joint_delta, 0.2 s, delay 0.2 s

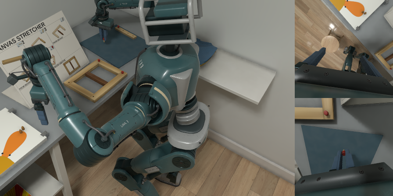R joints 104 60 -98 98 -83 94 -50, 467 -323 890, 0 -2 -100, 100 -4 0, 11. L joints 161 71 -126 106 119 -115 49, 330 381 1071, 0 0 -100, 26 -97 -1, 110. Torso joints 264. Base. Camera -139 901 1772, 18 -69 -70, -95 -31 6

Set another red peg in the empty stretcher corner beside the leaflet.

R473345530488512484514489 B500500500
